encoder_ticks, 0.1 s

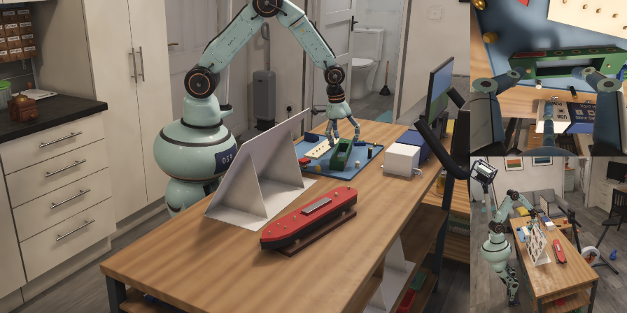R joints -25 31 108 -3 28 -44, 467 218 103, 14 7 -99, 32 94 11, 84, tips 0 -50 147, 43 25 147, -43 25 147. Torso joints 315. Base. Camera 1090 -1441 719, -52 77 -37, 84 55 -2
1769,2405,3274,2015,2364,1547,84,0,-50,147,43,25,147,-43,25,147,315,0,0,2048

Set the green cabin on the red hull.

1721,2459,3204,2011,2462,1569,84,0,-50,147,43,25,147,-42,25,147,315,0,0,2048
